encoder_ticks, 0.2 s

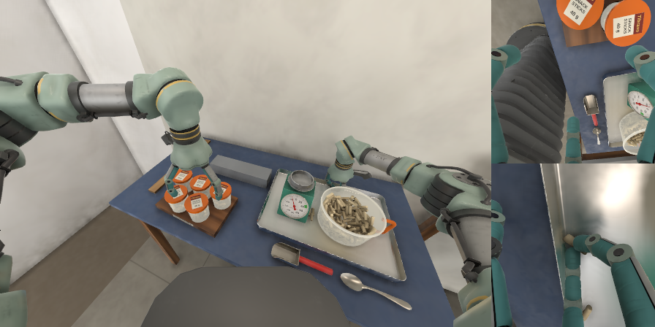R joints 79 44 -92 67 -135 92 57, 614 -411 802, 12 -20 -97, -51 83 -23, 53, tips 0 -85 146, 8 4 147, -8 4 147. L joints 113 34 -96 115 -104 107 41, 420 126 1029, 0 0 -100, 100 -9 0, 119, tips 0 68 147, 59 -33 147, -59 -34 147. Torso joints 323. Base. Head 0 40. Camera 111 -1 1367, 76 0 -65, 0 -100 0
2947,2543,1007,2807,516,3094,2700,53,0,-85,146,8,4,147,-8,4,147,3329,2434,952,3354,860,3261,2510,119,0,68,147,59,-33,147,-59,-34,147,323,0,0,2048,2048,2504

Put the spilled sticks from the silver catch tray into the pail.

2957,2548,1004,2820,515,3105,2701,52,0,-85,146,8,4,147,-8,4,147,3329,2434,952,3354,860,3261,2510,120,0,68,147,59,-34,147,-59,-34,146,323,0,0,2048,2049,2504
